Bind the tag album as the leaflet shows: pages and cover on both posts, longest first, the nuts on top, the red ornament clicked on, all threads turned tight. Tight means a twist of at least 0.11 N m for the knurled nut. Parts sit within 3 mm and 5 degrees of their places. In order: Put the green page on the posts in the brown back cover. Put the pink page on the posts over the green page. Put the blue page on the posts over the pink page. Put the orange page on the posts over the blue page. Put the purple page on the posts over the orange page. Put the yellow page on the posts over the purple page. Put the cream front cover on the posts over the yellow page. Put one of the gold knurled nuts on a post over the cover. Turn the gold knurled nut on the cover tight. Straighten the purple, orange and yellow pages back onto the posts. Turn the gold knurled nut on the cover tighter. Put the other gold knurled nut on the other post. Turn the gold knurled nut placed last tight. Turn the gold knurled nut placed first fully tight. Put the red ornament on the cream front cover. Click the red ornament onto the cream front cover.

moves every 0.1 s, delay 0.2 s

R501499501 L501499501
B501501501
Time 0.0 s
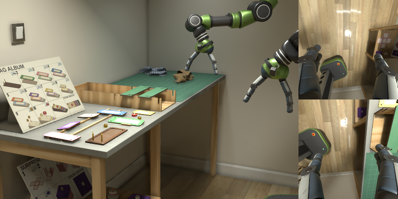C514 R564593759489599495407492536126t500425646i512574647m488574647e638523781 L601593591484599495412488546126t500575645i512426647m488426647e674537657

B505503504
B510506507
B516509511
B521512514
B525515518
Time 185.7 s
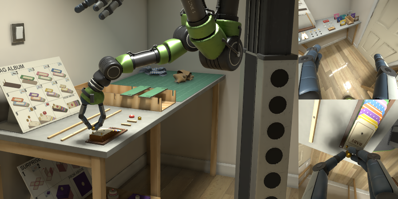C514 R445626633500600500599500511007t500486645i512508646m488512647e539545666 L465512502427556462453499588126t500575645i512426647m488426647e552545551

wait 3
R499502505
R498504508
R497506509
R497506508
R499505506
R500504503
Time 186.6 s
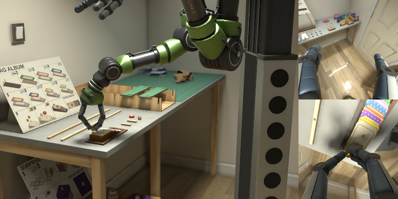C514 R444627635500600500599500510007t500486645i512508646m488512647e539545667 L465512502427557462453499588126t500575645i512426647m488426647e552545551

R500503502499502500500
R500503501500504500500
R500503501500507500500
R501503501500511500500
R501503501500518500500
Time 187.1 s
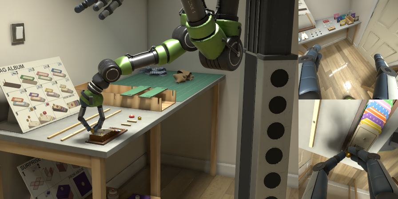C514 R444629636500600500600500509007t500486645i512508646m488512647e538545666 L465512502427556462453499588126t500575645i512426647m488426647e552545551

R501503501500526500500
R501502501500536500500
R501501501500546500500
R501500502500556500500
R501500502501564500500
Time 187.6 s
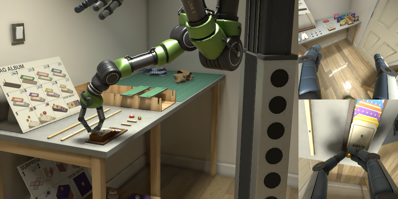C514 R444630636500600500598500482007t500486645i512508646m488512647e536544665 L465512502427556462453499588126t500575645i512426647m488426647e552545551

R501500502501568500500
R501500502501570500500
R501500502501571500500
R501500502501571500500m500493497
R502500502501571499500
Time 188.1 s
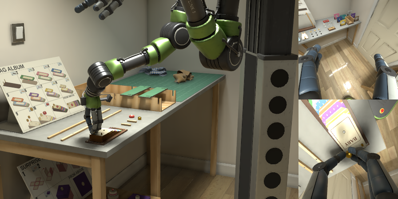C514 R444630636500600498552499415007t500486645i512508646m488512647e524541658 L465512502427556462453499588126t500575645i512426647m488426647e552545551

R502499502501571498500
R503499502501571498500
R503499502500571498500
R503499502500571498500
R503499502500571498500
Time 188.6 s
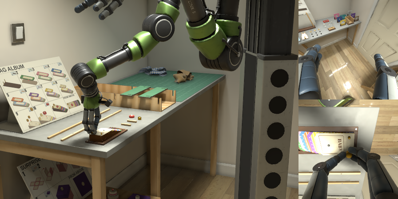C514 R444631636499600499459499409006t500487645i512508646m488512646e507533652 L465512502427556462453499588126t500575645i512426647m488426647e552545551

R503499502499572498500
R503499502499572499500
R503499502499572499500
R503499501499571499500
R503499501498571499500
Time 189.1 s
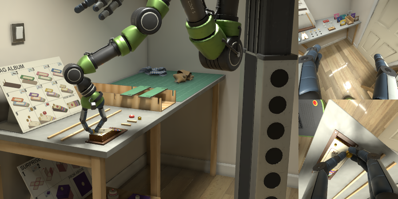C514 R444631636499600500401499483006t500487645i512509646m488512646e497527654 L465512502427557462453499588126t500575645i512426647m488426647e552545551

R502500502498571499500
R502500502498572500500
R502500502498572500500
R502499501498572500500
R502499501498572500500
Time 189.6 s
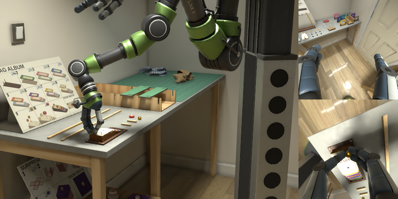C514 R444631635499600501430499572006t500486645i512508646m488511646e508535663 L465512502427557462453499588126t500575645i512426647m488426647e552545551

R502499501498572500500
R502499502498571501500
R502499501499568501500m500496498
R501499501499565502500
R501499501499558502500
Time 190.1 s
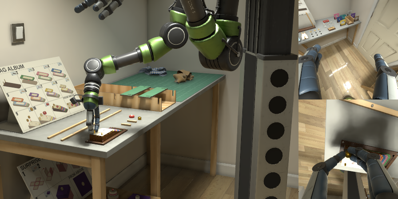C514 R444631636501600501520499598007t500485645i512507646m488510646e526543667 L465512502427557462453499588126t500575645i512426647m488426647e552545551

R500499501499550502500
R500499500499538502500
R500499500499528502500i500501500m500497499
R500499501499517502500
hold
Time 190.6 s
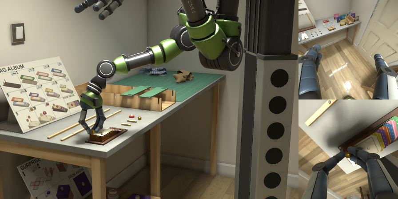C514 R444631636502600500583498556007t500485645i512507646m488510646e536545667 L465512502427557462453499588126t500575645i512426647m488426647e552545551

hold
hold
hold
hold
R501499501500497500500i500499500m500497499
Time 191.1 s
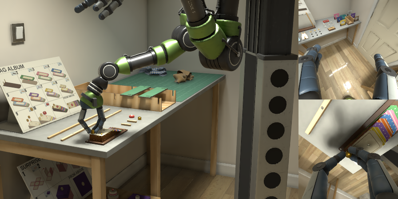C514 R444631636500600500590500544007t500485645i512508646m488511646e537545667 L465512502427557462453499588126t500575645i512426647m488426647e552545551

R501498500500492500500t500501500m500499500
R502496500500480500500t500499500i500501500m500501500
R502494500500467500500t500498500i500502500m500502500
R502492500500452500500t500497500i500504500m500503500
R501491500500441500500m500503500
R501493500499432501500
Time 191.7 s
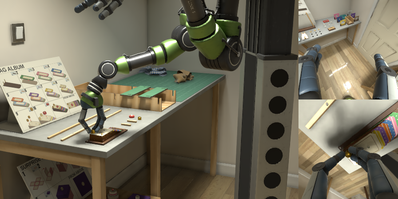C514 R444630636501600500581499559010t500483646i512509646m488512646e537545667 L465512502427557462453499588126t500575645i512426647m488426647e552545551

R500495499498427501500
R500496499498425500500t500501500i500504500m500501500
R501497499498424500500m500501500
R501498500499424499500m500501500
R502498501499424499500m500501500
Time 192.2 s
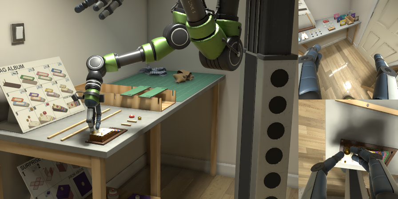C514 R444628636500600501505499600015t500482646i512513646m488515646e526542667 L465512502427556462453499588126t500575645i512426647m488426647e552545551

R502498501500424499500i500501500
R503498502500424499500
R503498502501424499500
R502498502501424498500
R502498502502424499500
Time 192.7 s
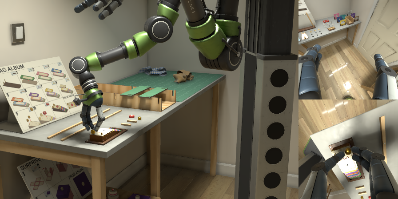C514 R444628636498600499416499554016t500483646i512516646m488516646e507535662 L465512502427556462453499588126t500575645i512426647m488426647e552545551

R501498502502424499500
R502498503502424499500
R500498502502424500500
R501498502502424500500
R500498502502424501500
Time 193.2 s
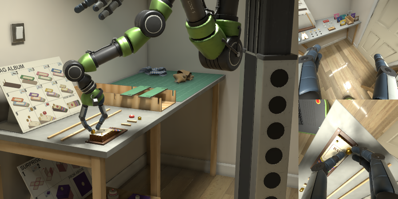C514 R444628636499600498411499455017t500483646i512516646m488516646e501530654 L465512502427557462453499588126t500575645i512426647m488426647e552545551

R500499502501424501500
R500499502501424501500
R500499502501424501500
R500498501502424502500
R500498501501424502500
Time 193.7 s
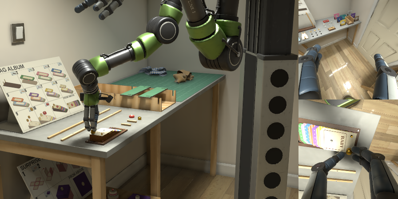C514 R444628636501600498493498400017t500483646i512516646m488516646e514537654 L465512502427557462453499588126t500575645i512426647m488426647e552545551

R500498501501424502500
R499500501500426502500
R499501500500429503500
R499502500499436503500
R499503500499444503500
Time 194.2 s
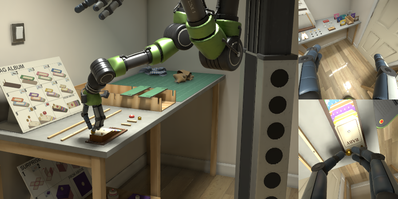C514 R444628636503600500582498443017t500483646i512516646m488516646e531543662 L465512502427557462453499588126t500575645i512426647m488426647e552545551

R498504500499456503500
R498505501499470503500
R499505501499482502500
R500503501
hold
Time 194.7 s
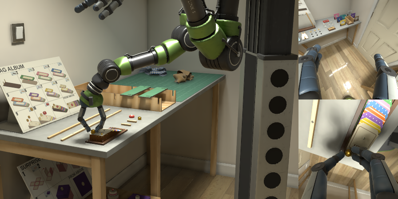C514 R444629636501600500599499513017t500483646i512516646m488516646e537545666 L465512502427557462453499588126t500575645i512426647m488426647e552545551

hold
hold
hold
R500499500t500505500i500495500m500495500
R500499499
R500499499500505500500t500505500
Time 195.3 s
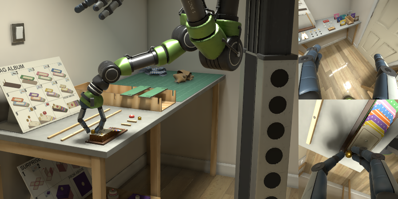C514 R444630636500600500598500520017t500483646i512516646m488516646e538545667 L465512502427556462453499588126t500575645i512426647m488426647e552545551

R501499500500512500500t500500499i500495500m500500499
R501500500500523500500i500495500m500500499
R501500501500533500500t500503499i500499500m500498499
R501500501500544500500t500507498i500499499m500495499
R501499501500553500500t500508498
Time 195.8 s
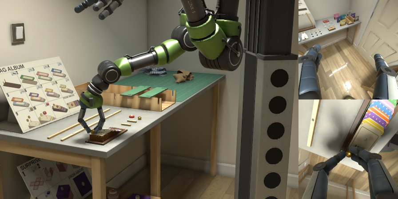C514 R444630636501600500600499509010t500485645i512510647m488514646e537545666 L465512502427557462453499588126t500575645i512426647m488426647e552545551

R501499501500561501500i500499499
R501499502501566501500i500498499
R501499502501569501500
R501499502501571500500
R501499501501571500500
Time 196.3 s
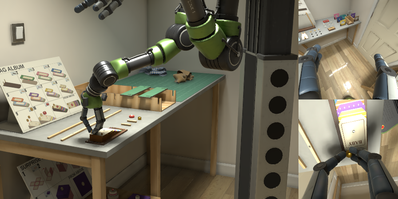C514 R444630636501600498581498442007t500487645i512510646m488512646e531543662 L465512502427557462453499588126t500575645i512426647m488426647e552545551

R502499501501572499500
R502499501501571499500
R502498501501571498500
R502498501500571498500
R502498501500572498500
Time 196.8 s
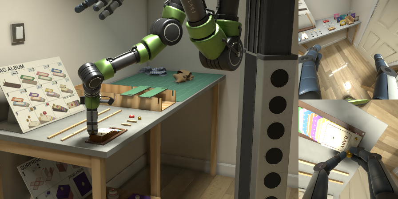C514 R444631636499600499498499400007t500487645i512511646m488512647e514537653 L465512502427556462453499588126t500575645i512426647m488426647e552545551

R503498501500572498500
R503498500500572498500m500495498
R503498500499572498500
R502498500499572499500
R502499500498572499500
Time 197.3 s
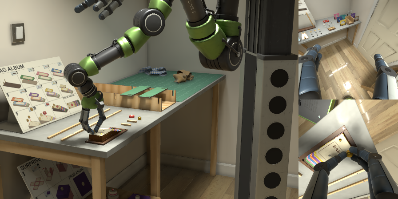C514 R444631636498600500416499446007t500488645i512511646m488513647e499528652 L465512502427557462453499588126t500575645i512426647m488426647e552545551

R502499500498572499500
R502499500498572499500
R501499500498571499500
R501499500498571500500
R501499500498572500500
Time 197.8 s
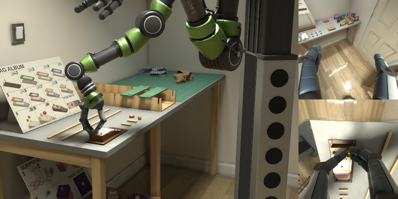C514 R444631635499600501408499539007t500488645i512511646m488512646e502531659 L465512502427557462453499588126t500575645i512426647m488426647e552545551

R501499500498572500500
R501498501498572500500
R501498501498572501500
R501499501498572501500
R501499501498569502500
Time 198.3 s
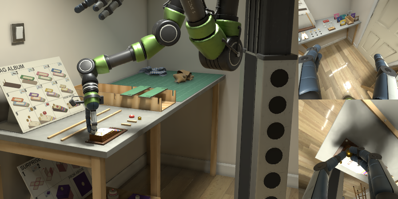C514 R444631635501600502481499598007t500487645i512511646m488512646e518540666 L465512502427557462453499588126t500575645i512426647m488426647e552545551

R501499501499565502500
R500499501499558502500
R500499501499550502500
R500499501499539502500
R500499501499528502500
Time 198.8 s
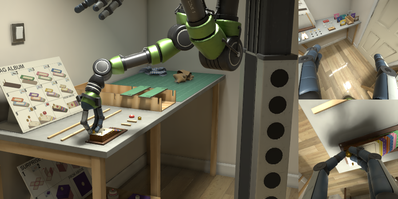C514 R444631635502600501566498575007t500486646i512510646m488511646e533544667 L465512502427557462453499588126t500575645i512426647m488426647e552545551

R500498501499517502500
hold
R501499500
hold
hold
